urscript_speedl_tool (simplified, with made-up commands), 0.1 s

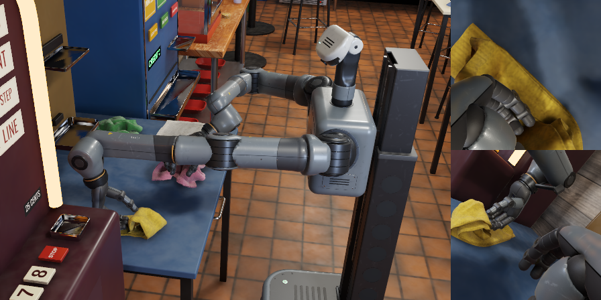R -108 870 1440, -36 90 -22, -78 -43 -46, 48, tips 17 14 123, 26 79 125, 6 79 124, -16 80 121. L -241 897 1242, 82 58 6, 57 -82 6, 30, tips 17 -24 123, 26 -70 125, 6 -70 124, -15 -70 121. Base. Camera 1705, 2 48 88, 100 -3 0

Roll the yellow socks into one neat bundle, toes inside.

right: speedl(in_tool([0.000, 0.000, 0.000, 0.00, 0.00, 0.00]), a=5)
right: rq_move(126)
right: set_thumb([0.000, 0.000, 0.000])
right: set_index([0.000, 0.000, 0.000])
right: set_middle([0.000, 0.000, 0.000])
right: set_ring([0.000, 0.000, 0.000])
left: speedl(in_tool([-0.001, 0.009, -0.017, 0.31, 0.00, -0.02]), a=5)
left: rq_move(117)
left: set_thumb([0.000, 0.044, 0.000])
left: set_index([0.000, -0.045, 0.000])
left: set_middle([0.000, -0.049, 0.000])
left: set_ring([0.000, -0.040, 0.000])
set_base([0.000, 0.000, 0.00])
